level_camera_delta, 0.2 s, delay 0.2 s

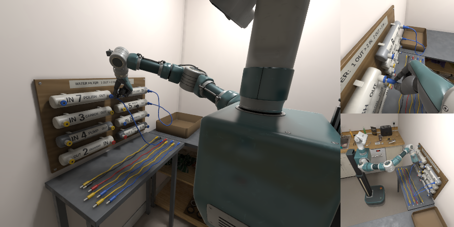R -276 139 796, -55 83 9, 53 26 81, 0, tips 9 41 124, 15 59 127, 7 44 70, -10 41 62, -21 40 56. Base. Camera 505, 1 27 96, 100 -5 0

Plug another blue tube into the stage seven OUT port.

R491501502500499501501t507509497i503486495m500500500l500500500 B500500500
